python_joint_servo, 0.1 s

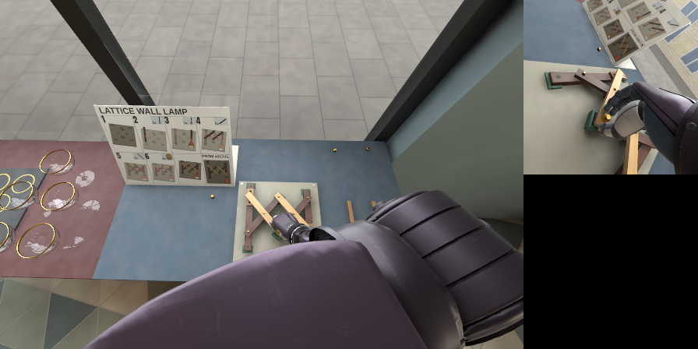R joints -15 50 -58 123 -26 -55 72, 222 -135 61, 0 0 -100, 98 20 0, 22, tips 13 22 105, 20 56 105, 5 57 105, -8 34 56, -18 33 50. Torso joints 847. Base. Head -22 63. Camera 108 -27 748, 42 -17 -89, -38 -92 0
arm.servo_j([-0.262, 0.874, -1.006, 2.149, -0.452, -0.963, 1.249])
arm.gripper.move(0.022)
arm.move_thumb(0.013, 0.022, 0.105)
arm.move_index(0.020, 0.056, 0.105)
arm.move_middle(0.005, 0.057, 0.105)
arm.move_ring(-0.008, 0.034, 0.056)
arm.move_little(-0.018, 0.033, 0.050)
torso.move(0.847)
base.move(0.000, 0.000, 0.000)
head.move(-0.390, 1.098)

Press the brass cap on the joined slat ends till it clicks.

arm.servo_j([-0.261, 0.873, -1.005, 2.142, -0.452, -0.958, 1.251])
arm.move_thumb(0.012, 0.022, 0.105)
